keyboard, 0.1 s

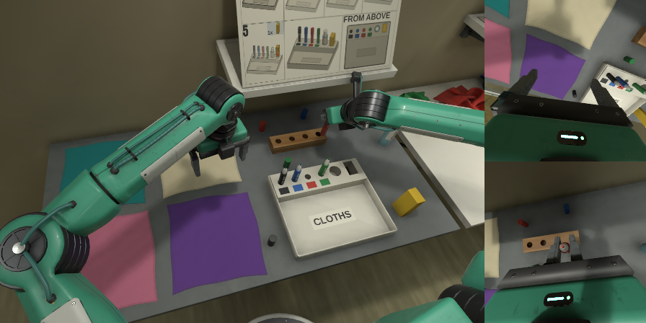R 311 650 628, -17 79 59, 96 0 27, 17. L -18 593 402, 0 100 0, 90 0 43, 110. Base. Camera 1601, 5 82 57, 100 -6 0

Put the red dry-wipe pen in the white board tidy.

R> a13 s15 x17
